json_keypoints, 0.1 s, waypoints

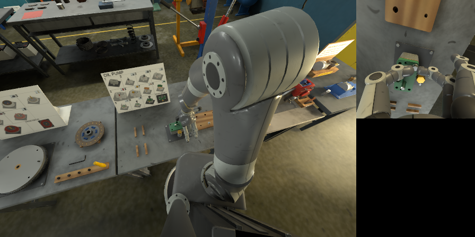R 363 170 81, 0 0 -100, -83 -55 0, 5, tips 0 -16 158, 30 95 176, 0 13 161, -30 96 176. Base. Head 8 60. Camera 6 166 791, 50 7 -87, 14 -99 0
{"arm": {"points": [363.5, 169.2, 200.7, 373.9, 176.7, 80.8, 352.8, 162.8, 80.7], "thumb": [0.0, -15.6, 158.2], "index": [30.3, 94.8, 176.0], "middle": [0.0, 13.0, 160.6], "ring": [-30.3, 95.8, 176.2]}, "base": [0.0, 0.0, 0.000], "head": [0.139, 1.047]}

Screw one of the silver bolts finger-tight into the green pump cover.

{"arm": {"points": [363.5, 170.6, 200.7, 372.6, 174.7, 80.7, 354.3, 166.7, 80.7], "thumb": [0.0, -10.5, 154.2], "index": [30.3, 94.3, 176.2], "middle": [0.0, 2.3, 154.4], "ring": [-30.3, 94.9, 176.4]}, "base": [0.8, 0.0, -0.001], "head": [0.139, 1.045]}
